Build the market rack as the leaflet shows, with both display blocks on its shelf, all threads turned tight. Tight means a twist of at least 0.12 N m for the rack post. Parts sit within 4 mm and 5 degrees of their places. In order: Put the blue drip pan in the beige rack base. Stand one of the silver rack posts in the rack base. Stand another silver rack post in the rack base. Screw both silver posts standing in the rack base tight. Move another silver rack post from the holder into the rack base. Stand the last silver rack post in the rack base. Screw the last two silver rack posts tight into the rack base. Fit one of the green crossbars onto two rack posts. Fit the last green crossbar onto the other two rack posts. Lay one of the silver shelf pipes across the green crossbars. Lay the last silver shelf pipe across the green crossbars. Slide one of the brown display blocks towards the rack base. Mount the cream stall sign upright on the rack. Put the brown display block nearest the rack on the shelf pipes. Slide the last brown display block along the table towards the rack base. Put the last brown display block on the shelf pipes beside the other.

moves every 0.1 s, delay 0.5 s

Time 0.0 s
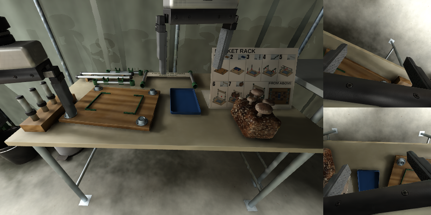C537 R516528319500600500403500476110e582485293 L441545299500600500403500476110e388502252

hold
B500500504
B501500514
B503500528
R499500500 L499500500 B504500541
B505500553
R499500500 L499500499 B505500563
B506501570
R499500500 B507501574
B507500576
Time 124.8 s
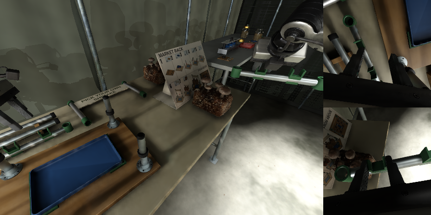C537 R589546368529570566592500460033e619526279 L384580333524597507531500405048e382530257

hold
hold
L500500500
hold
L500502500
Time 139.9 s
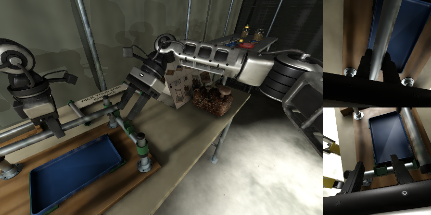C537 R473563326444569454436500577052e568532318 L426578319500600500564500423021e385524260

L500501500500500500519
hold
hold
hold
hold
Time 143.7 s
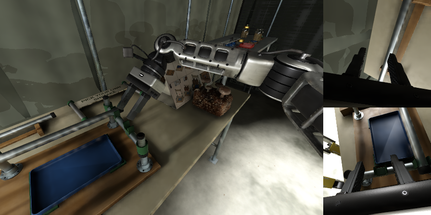C537 R473563326444569454436500577052e567532318 L338584340469590530565543438043e382531257

L495526505
L495517505
L497508503
L499506501
L499506501500501500460
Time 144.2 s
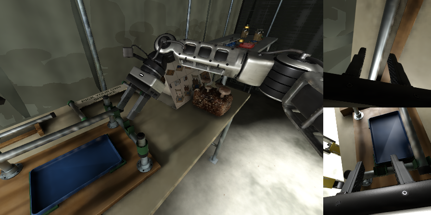C537 R473563326444569454436500577052e567532318 L338604340468590529566543439043e383540258

L499506501500501501460
L499504501500500501469
hold
hold
hold
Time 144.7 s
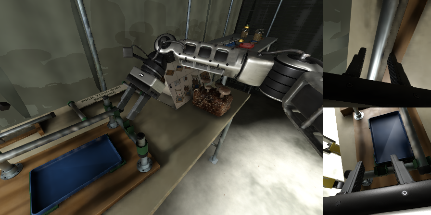C537 R473563326444569454436500577052e567532318 L336607341469590529566543438031e386543262

L500495500
L500487500500501500500
L500473500501500501500
L500464500501500501500
L500458500501500501500
L501456500
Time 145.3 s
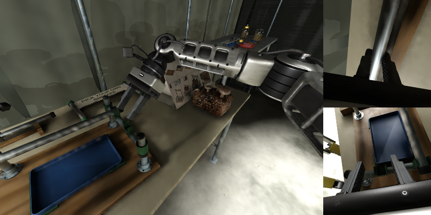C537 R473563326444569454436500577052e568532318 L336607341468590530566543439021e386543262

L501460500500500500500
L500468500499500498500
L500482500
hold
L500499500
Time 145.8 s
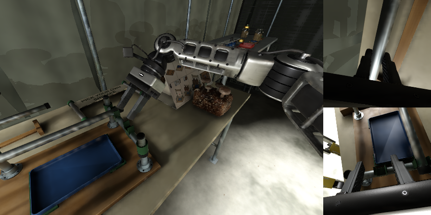C537 R473563326444569454436500577052e568531318 L336589341467589531565545439021e382534258

hold
B500500501
B496500510
B491500526
R499499499 L499499497 B484499544
L498499497 B480499557
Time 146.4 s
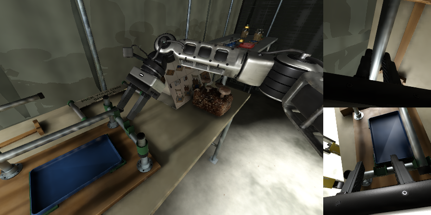C537 R473563326444569454436500577052e568531318 L336581341468590530566544438021e383531259

B478499563
R500500499 B478499563
L500499500 B480499555
L501499500 B485499542
B492499524
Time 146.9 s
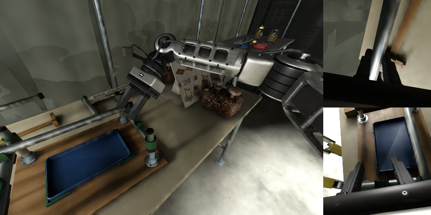C537 R473563326444569454436500577052e567532318 L336581340468590530566544439021e383531258

L502500502
R502500501 L502499503
hold
hold
hold
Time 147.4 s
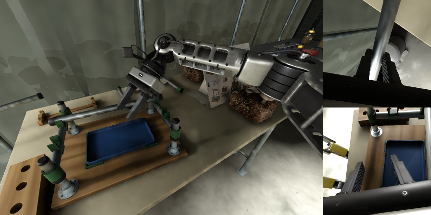C537 R473563326444569454436500577052e567532318 L336581341469590530566544439021e383531258

hold
hold
R516498501503506496500 L511488498499501499500
R534497501506513491500 L524477497498503497500
R550494501509518486500 L539470495498505496500
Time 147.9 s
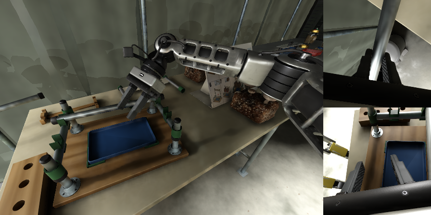C537 R473563326444569454436500577052e568531318 L336581341468590530566544438021e383531259

R557494502509521483500 L549472495498505495500
R562494502508522481500 L555477494497505495500
R564494502507522480500e538478473 L559481495496506495500
R565494501505523479500e533481473 L562486495496506495500
R565496500503523479500e528487475 L562489495496506495500
R565499500501522479500e523492478 L563492496496506496500
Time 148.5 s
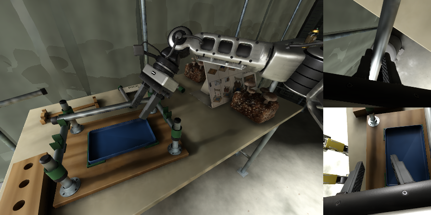C537 R489561326448581472453501588052e585523311 L348572340474592529564539434021e380526253

R563503500500522479500 L564494496495506496500
R553508500499519481500 L564496496495506496500
R540511499498515485500 L563497496495505496500
R522508499498509491500 L562499496495505496500e514491518
L562499495495506496500
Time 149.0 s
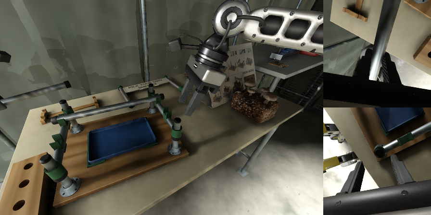C537 R523559327475597498494501600052e603515297 L380563337484596525560529426021e381522253

R500500500500500499500 L562500494495506497500
L562501494494506497500
L562502494494506498500
R500500500 L561503493494506498500
L560505492494506498500
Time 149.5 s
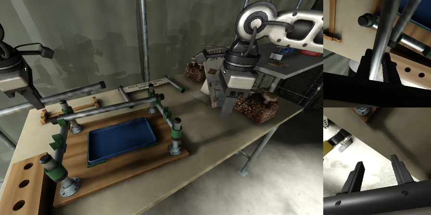C537 R544562327500600500521500598052e607516293 L413562335493598518554519418021e387518262

L558507492494506498500
L549509492495505499500
L538510493496504499500
L520507496
L507502499499501499500
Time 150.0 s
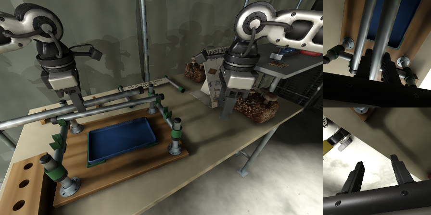C537 R544562327500600500521500598052e607516293 L446563331498600507545507411021e401517275

hold
hold
L499502500
L499506501
L499509501
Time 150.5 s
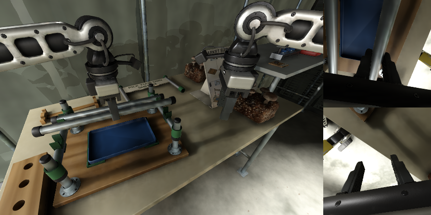C537 R544562327500600500521500598052e607516293 L466568328500600500539500408021e411518282

L499511500
L499512500
L500512500
L500512500
L500511500e499502500
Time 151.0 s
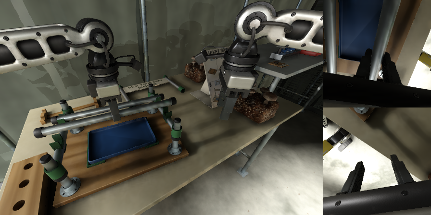C537 R544562327500600500521500598052e607516293 L466569328500600500539500408021e411519282

L500509500
L500506500
L500504500
hold
hold
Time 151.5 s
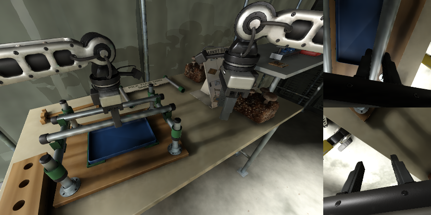C537 R544562327500600500521500598052e607516293 L466576328500600500539500408021e410522283

L500500500500500500519
hold
hold
hold
hold
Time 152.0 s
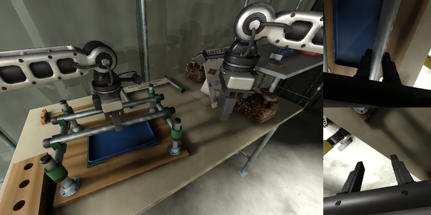C537 R544562327500600500521500598052e607516293 L466579328500600500539500408021e410523283

hold
R512500511501504502540 L500493500
R524501522501509504540 L500484500
R535502531502513506540 L501476500
R541501537503515506518 L500473500
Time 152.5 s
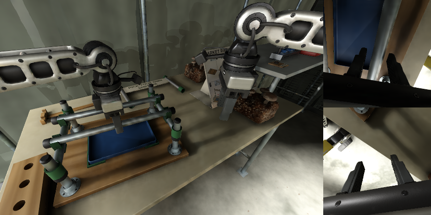C537 R544562327500600500521500598052e607516293 L466579328501600500539500408040e410523283

R544501540503517506500 L500474500
R545502540503517507500 L500478500
R546502540504516506500 L500487500
R546501540505516506500e502501497
R545501540505517506500
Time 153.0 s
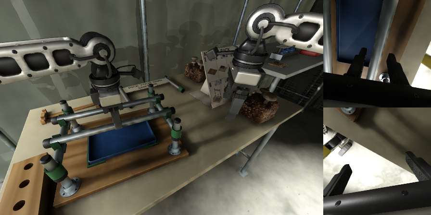C537 R555563337494600502535500594110e613521288 L466572328501600500539500408040e410519282

R546501540506517505500
R546503541506517504500
R546504541506517504500
R545505540506516504500
R544507539506516504500
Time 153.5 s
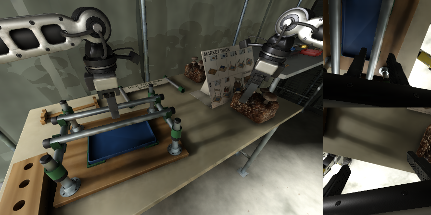C537 R579563358484598512562501579110e615523286 L466564328500600500539500408040e411516282

R537509534506514503500
R528509527505511502500
R516506515504507501500
hold
hold
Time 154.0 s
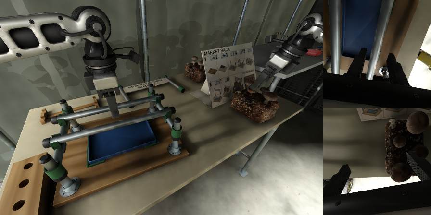C537 R604565379481594527583500556110e608524295 L466564328500600500539500408040e411516282

hold
R499500501
hold
R499503501
R499510501499499500500
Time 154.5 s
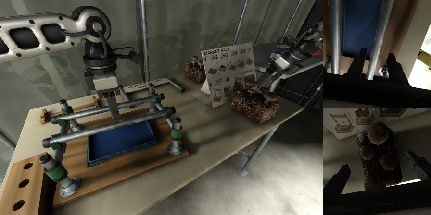C537 R615569388482592535590500544110e602526300 L466564328500600500539500408040e411516282

R499519500
R499528500
R500532500
R500533500
R500529500
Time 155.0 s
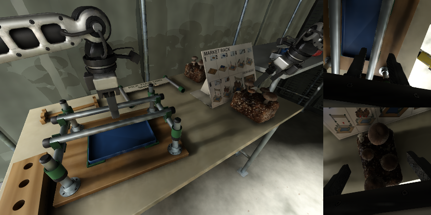C537 R614572389482592534589500545110e602526301 L466564328500600500539500408040e411516282

R500522500
R500513500
hold
hold
R500500500500500499497
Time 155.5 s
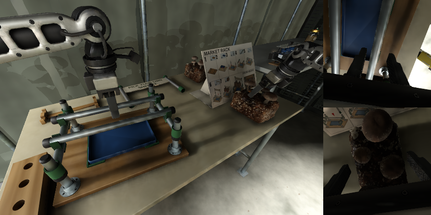C537 R614586388482592534589500545110e603533301 L466564328500600500539500408040e411516282

R500500500
R500500500500500500500
R500500500500500500497
R500500500
hold
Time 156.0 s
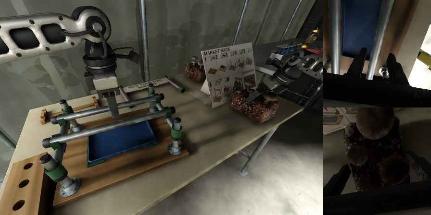C537 R614590388483592534589500545107e603535300 L466564328500600500539500408040e411516282

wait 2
R494500497
R488500494
R481501491e514494485
R477501489e514494486
R474502487e513494485
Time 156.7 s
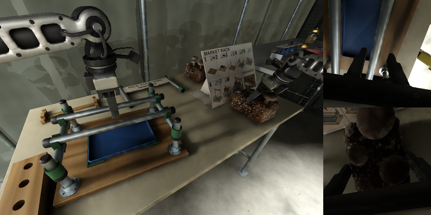C537 R614590388483592534589500545105e603534300 L466564328500600500539500408040e411516282

R473502486
R472502486
R472502486
R472502486
R472502486
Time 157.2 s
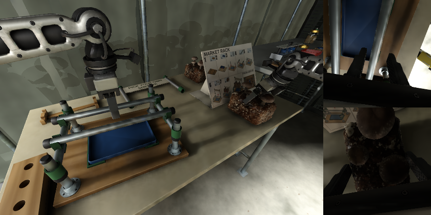C537 R606590384484592535590498545105e610532293 L466564328500600500539500408040e411516282

R472502486
R472502486
R472502485
R472502485
R473502486
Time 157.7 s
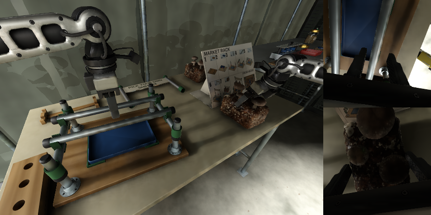C537 R594589378484592535590498545105e615531288 L466564328500600500539500408040e411516282

R472502486
R472502486
R472503485
R474503486
R475503487
